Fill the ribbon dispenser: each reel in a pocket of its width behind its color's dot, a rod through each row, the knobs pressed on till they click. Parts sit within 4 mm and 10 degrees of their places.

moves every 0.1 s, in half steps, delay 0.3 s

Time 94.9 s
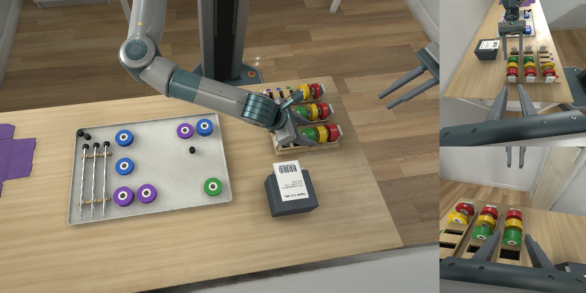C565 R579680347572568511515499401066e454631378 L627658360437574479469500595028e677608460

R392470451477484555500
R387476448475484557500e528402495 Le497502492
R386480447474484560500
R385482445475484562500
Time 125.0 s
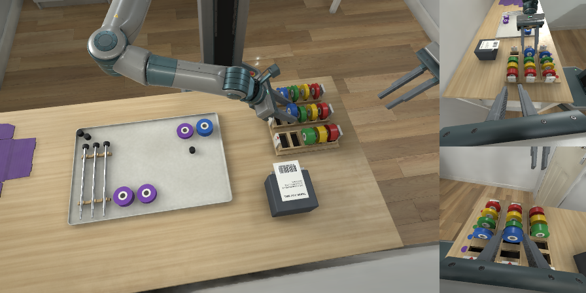C565 R567683367574567511515500401054e435632382 L627658360437574479468500595028e677608460

R499514503
R499514503
R499514503
R498510501
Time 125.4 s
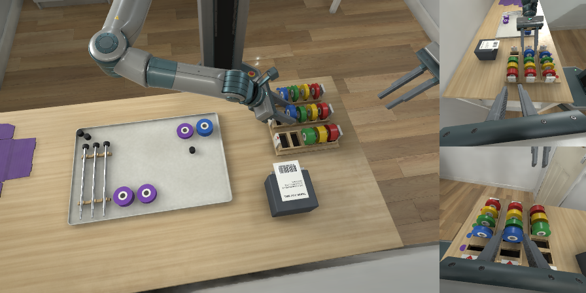C565 R567685367574566511515500401054e435634382 L627658360437574479469500595028e677608460

R498506501
R499502503500500500514
R497500503500500500512
hold
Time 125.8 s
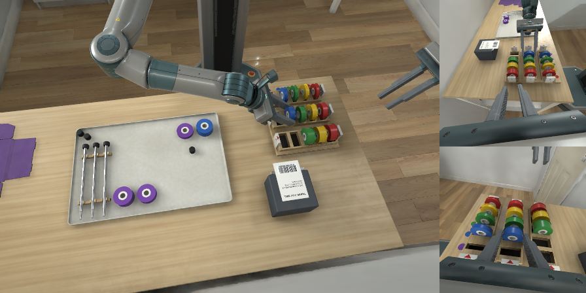C565 R567687367574566511515500401054e435635383 L627658360437574479469500595028e677608460

hold
hold
hold
R498486501
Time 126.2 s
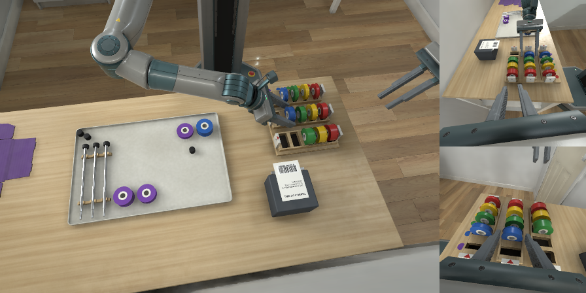C565 R567688367574566511515501401066e435635383 L627658360437574479469500595028e677608460

R498472501
R494450500497498503500
R485436501494496508503
R466436501491494518500
R446446498485490529500
R427464496480486541500e504408488
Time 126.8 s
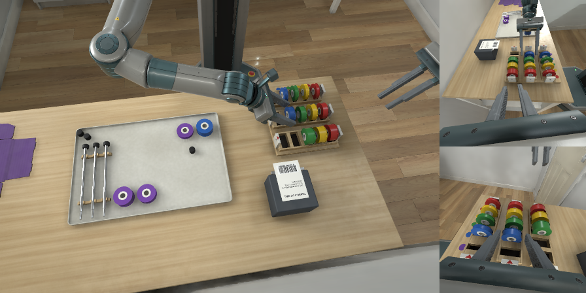C565 R566683367573567511515500401066e434631382 L627658360437574479469500595028e677608460

R411478493475482549500e505398490
R402486492472480554500
R397490491471480557500
R394488488472480559500
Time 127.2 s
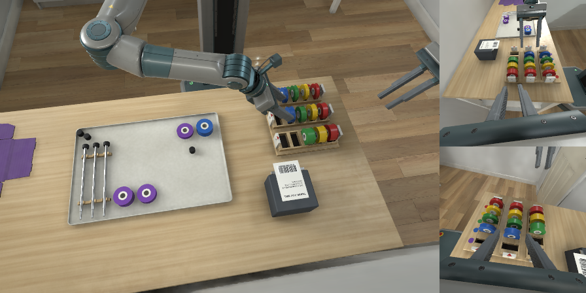C565 R558675366561578509521495402069e434617380 L627658360437574479469500595028e677608460

R394490488472480559500
R394492488472480559500
R394494488472480559500
R394498486470480559500
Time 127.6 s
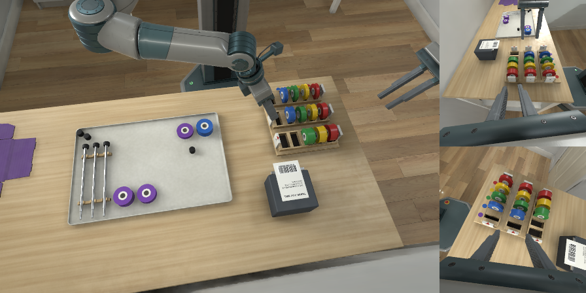C565 R543674365535594500534488407069e436603380 L627658360437574479469500595028e677608460

R394504486470480559500
R396510488472480559500e540452499
R396514488472480559500
R395514486472480559500
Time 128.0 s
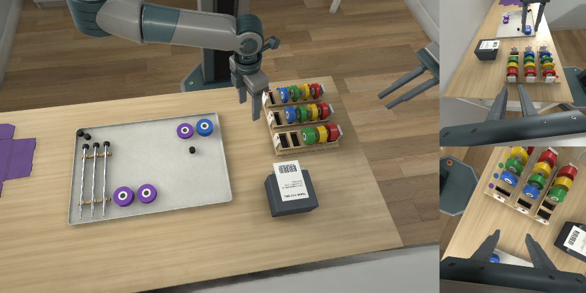C565 R526674362505599487548486414069e439593380 L627658360437574479469500595028e677608460

R398516487472480559500
R402518486471480557500
R409522489474482553500
R426532490477486544500
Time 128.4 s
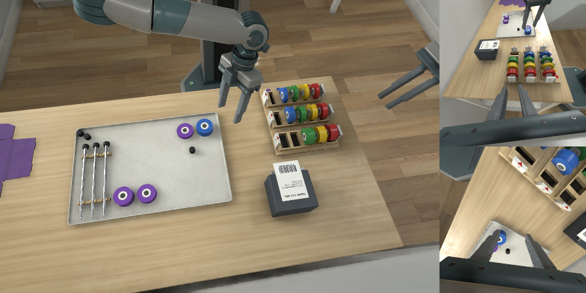C565 R510676360477593471561490422069e445588380 L627658360437574479469500595028e677608460

R445538494484490533500
R465540497490494520500
R481534500495496510500
R492522501
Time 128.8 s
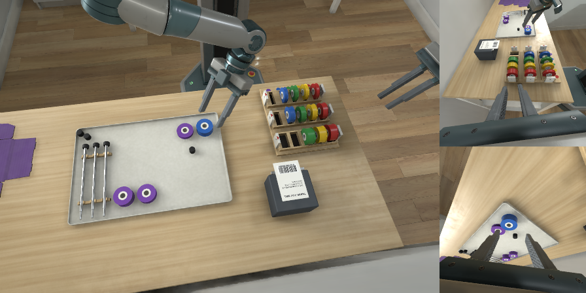C565 R497680358457579455570498429069e451589379 L627658360437574479469500595028e677608460

hold
hold
hold
hold
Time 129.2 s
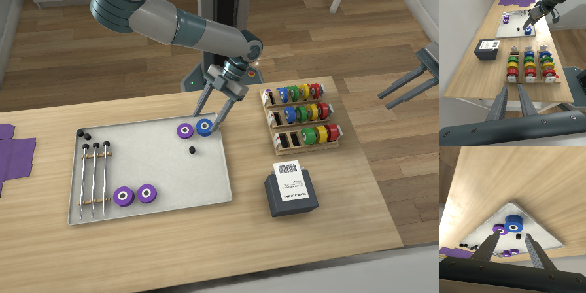C565 R494685357453574452572500430069e453592378 L627658360437574479469500595028e677608460

R499506503
R497516503
R497532503
R497542503
R499542503
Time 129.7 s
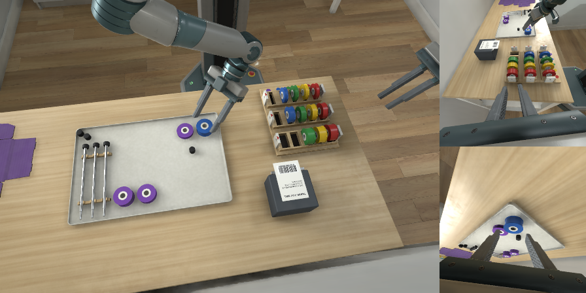C565 R494686357453574452572500430069e453593378 L627658360437574479469500595028e677608460

R499534503
R499520503
hold
hold
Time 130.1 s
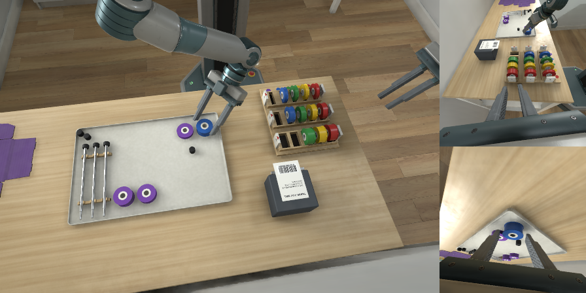C565 R494692357453574452572500430069e454598377 L627658360437574479468500595028e677608460

hold
R498498501500500500460
R498498501500500500460
R498498501500500500460
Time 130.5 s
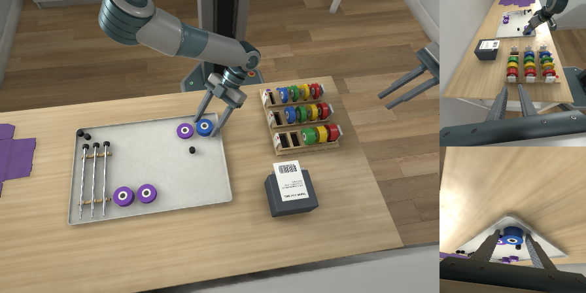C565 R494694358453574452572500430069e454599377 L627658360437574479469500595028e677608460

R499498503500500500490
R499498503500500500490
R499498503500500500490
hold
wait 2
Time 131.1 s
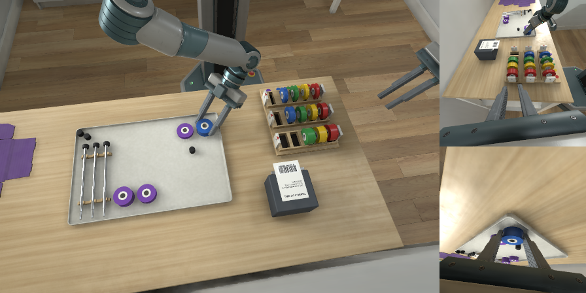C565 R494694358453574452572500430054e455599377 L627658360437574479469500595028e677608460

hold
R496488501e503488501
R498474501
R503450501501502497500
R511430500504504492500
R527420497509506482500
R547422494514510472500
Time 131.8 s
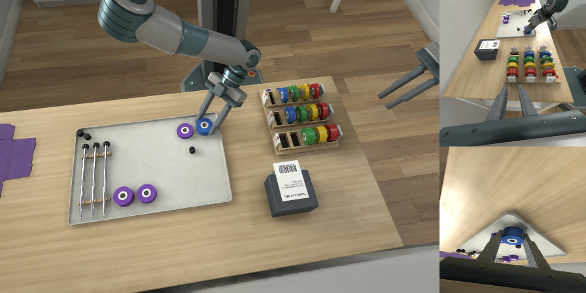C565 R494691358453574452572500430054e454596377 L627658360437574479469500595028e677608460

R569434491520514459500
R587442489525518449500
R599450487527520444500
R605454487528520440500
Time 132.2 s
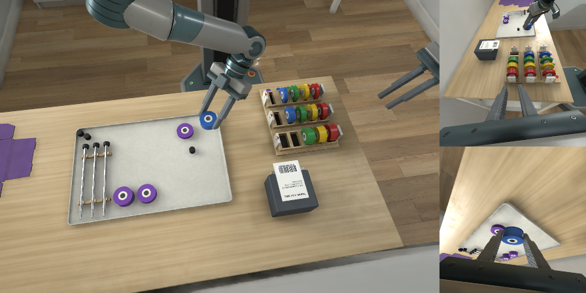C565 R501679357461583459568496427054e449588379 L627658360437574479469500595028e677608460

R607460486530520439500
R607468486530522439500
R607478484530522439500e480544496
R609488483530522439500e485554495
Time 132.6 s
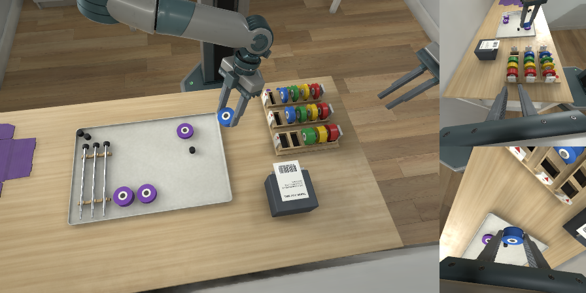C565 R515673355481595475558490419054e445588380 L627658360437574479468500595028e677608460

R609496483527522438500
R609504483527522438500
R609508483527522438500
R609510483530522439500
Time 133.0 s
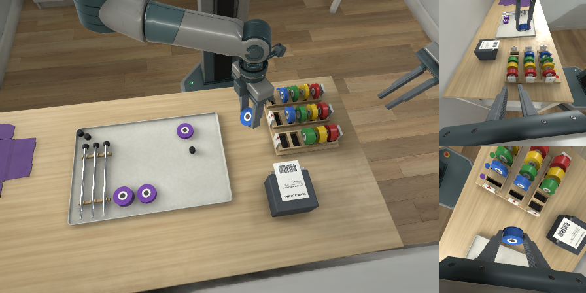C565 R534670352515599493543487410054e442596379 L627658360437574479468500595028e677608460

R608510481530522439500
R606510482530522439500
R600516482526520442500
R588524484523518450500
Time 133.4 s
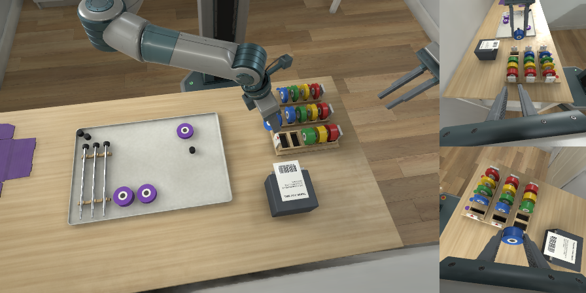C565 R552671349546589505528491404054e441609378 L627658360437574479468500595028e677608460

R568538489517514462500
R549550494510510475500
R529550498505506485500
R516540503
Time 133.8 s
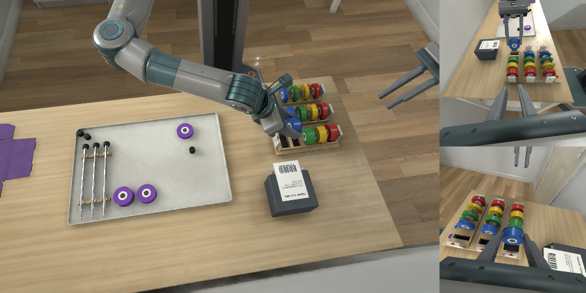C565 R566674347569572511517498401054e444625379 L627658360437574479468500595028e677608460

R507524502
hold
R499504503
hold
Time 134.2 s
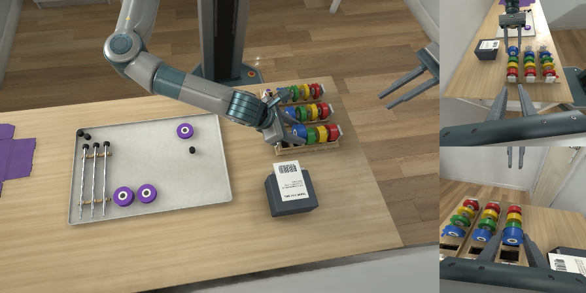C565 R571681346574567511514500401054e445632380 L627658360437574479468500595028e677608460

hold
hold
hold
R497500503
R499502503501500497500
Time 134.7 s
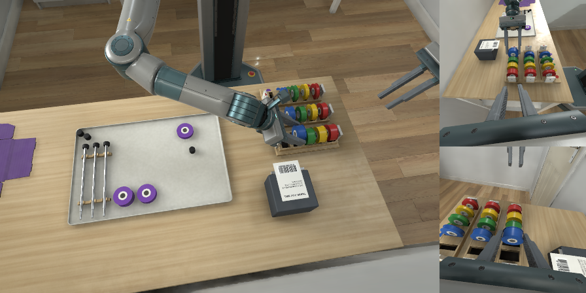C565 R571682346573567511514500401054e446633380 L627658360437574479468500595028e677608460

R499508503
R498510501
R498512501
R498512501
R497512503
R497512503
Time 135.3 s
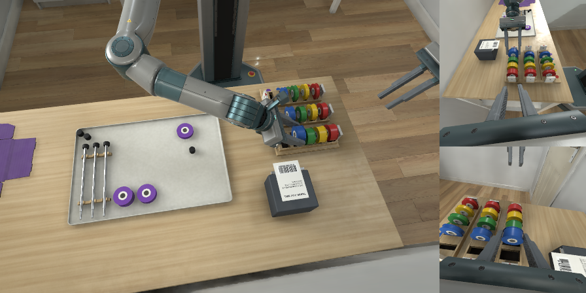C565 R571683346574566511514500401054e446635380 L627658360437574479468500595028e677608460

R496514501
R498514501
R498512501
R499506503500500500514
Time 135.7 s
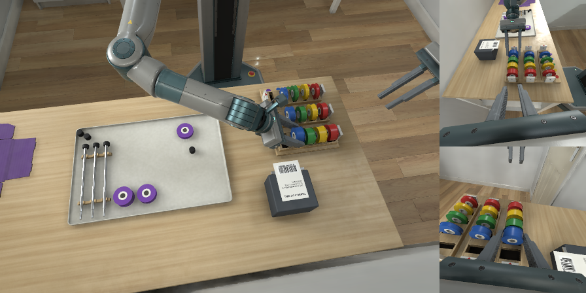C565 R571685346574566511514500401054e446636380 L627658360437574479469500595028e677608460

R497502503498500501512
hold
hold
R498498501500500500500
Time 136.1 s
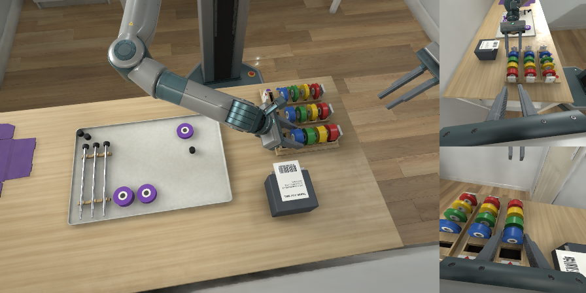C565 R571687346574566511514500401068e446637381 L627658360437574479469500595028e677608460

hold
hold
hold
hold
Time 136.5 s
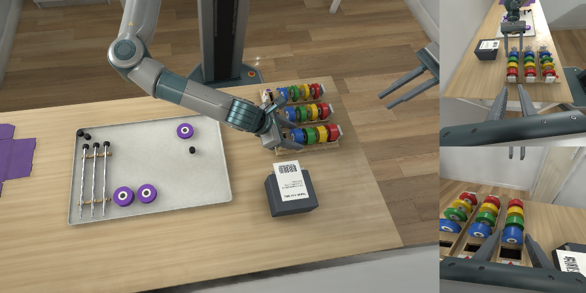C565 R571688346574566511514500401066e446637381 L627658360437574479469500595028e677608460

hold
R497486503e503492497
R496472501e499482496
R489450498499500503500e495466493
R477434493499500509500e496446489
R448432484498500520500
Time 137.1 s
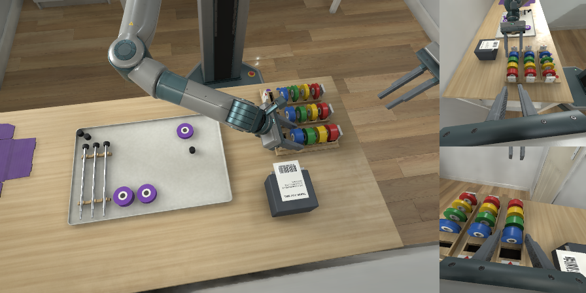C565 R571687346574566511514500401066e446636380 L627658360437574479469500595028e677608460

R416440472496500531500
R382458459494500544500
R355472449493500553500
R340482443491500560500
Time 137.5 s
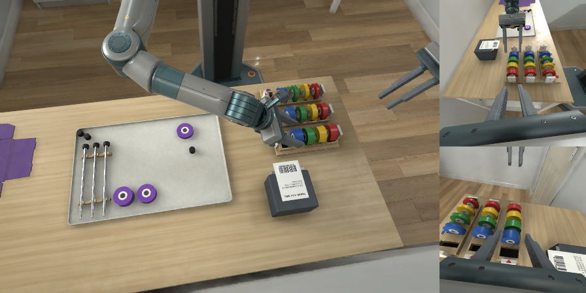C565 R568679345571569510514500401066e444629379 L627658360437574479469500595028e677608460

R333490442492500562500
R328492439491500565500
R327494440491500565500e516428497
R327494440491500565500
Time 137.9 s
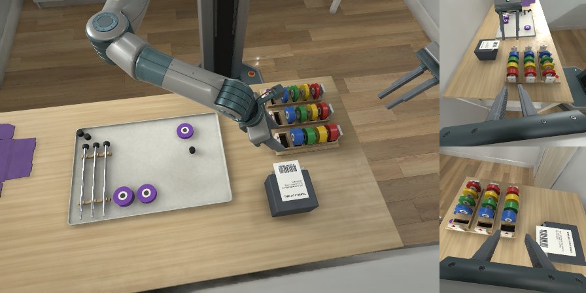C565 R545674336548588507514500401066e440612378 L627658360437574479469500595028e677608460

R327496440491500567500
R327498440491500567500
R327500440491500567500
R327502440491500565500
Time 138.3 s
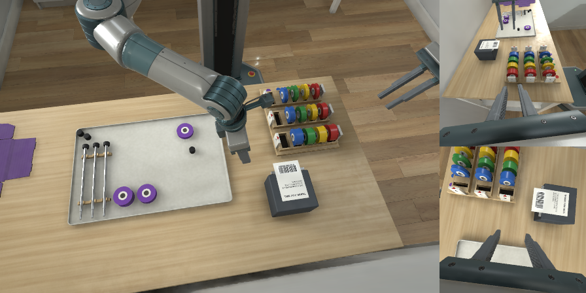C565 R522673328520598503514500401066e440603379 L627658360437574479468500595028e677608460

R327504440491500565500
R328508439491500565500
R331514440491500565500
R340522443490498563500
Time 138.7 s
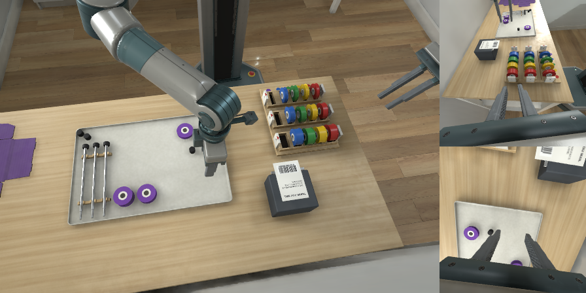C565 R492674316481598497514500401066e444597378 L627658360437574479468500595028e677608460

R353530448491498558500
R380540459493498547500
R411548470495500535500
R445544483497498522500
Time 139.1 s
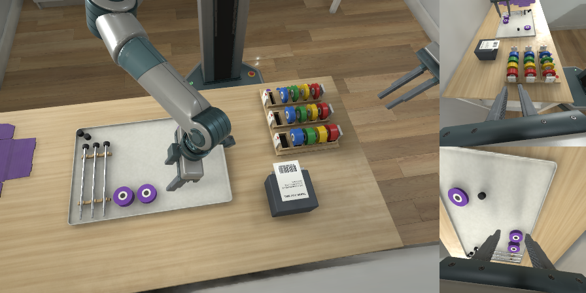C565 R466676307450586493514500401066e448600377 L627658360437574479468500595028e677608460

R471538491
R489522498498498505500
hold
hold
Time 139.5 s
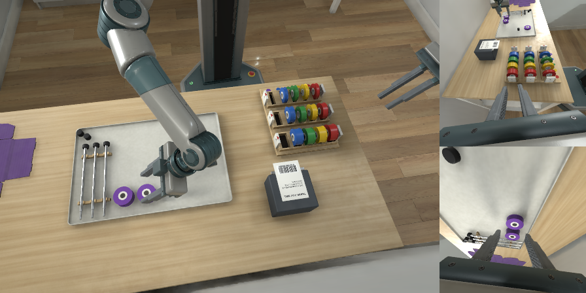C565 R453683302436576492514501401066e451606377 L627658360437574479468500595028e677608460

hold
hold
R499508503
R499516503
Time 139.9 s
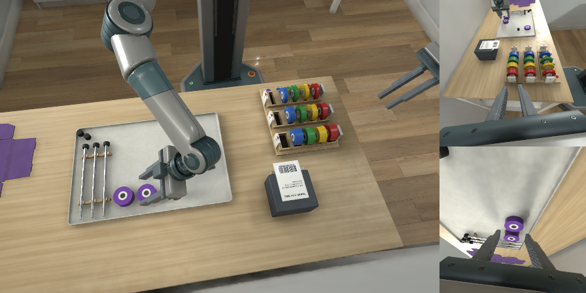C565 R451685301434574490514500401066e452608377 L627658360437574479468500595028e677608460

R499532503
R499542503
R499542503
R499534503
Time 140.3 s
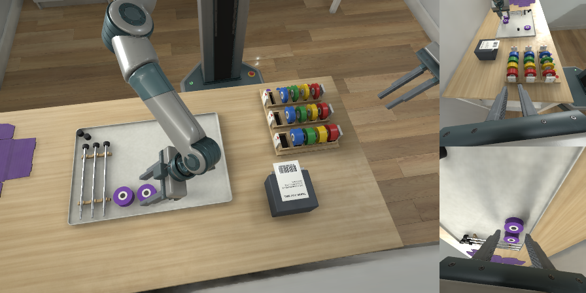C565 R452688301434575490514500401066e452609376 L627658360437574479468500595028e677608460

R499520503
hold
hold
hold
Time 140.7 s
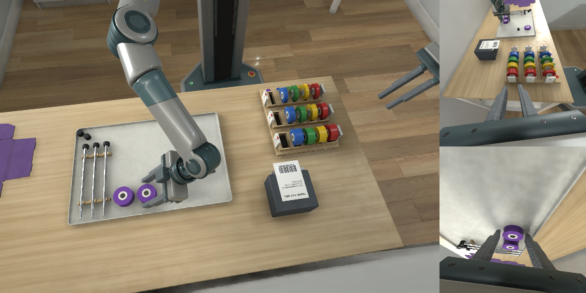C565 R452694301434575491514500401066e454613376 L627658360437574479469500595028e677608460

R496498501500500500460
R496498501500500500460
R499498503500500500460
R499498503500500500490
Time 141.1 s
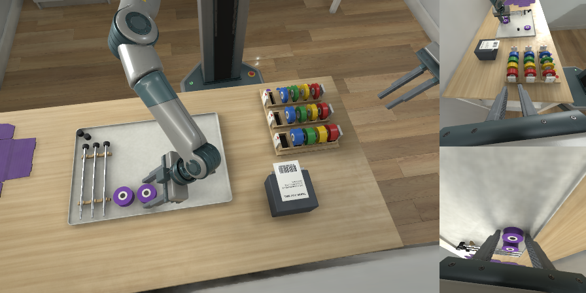C565 R452694301434575490514500401063e454613376 L627658360437574479469500595028e677608460

R499498503500500500490
R499498503500500500490
hold
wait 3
R497488503
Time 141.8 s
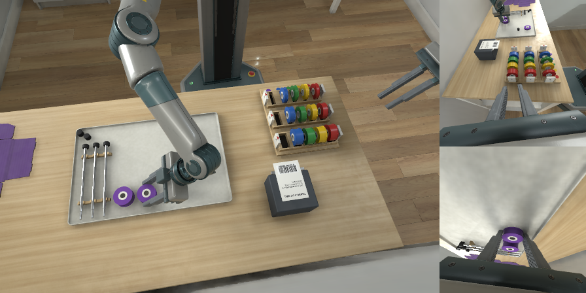C565 R452694301434574491514500401055e454614376 L627658360437574479469500595028e677608460

R499474503
R502448506499500498500
R512428511500500494500
R535412526501500485500
R559410543503502473500e467424509
R591418561507502459500
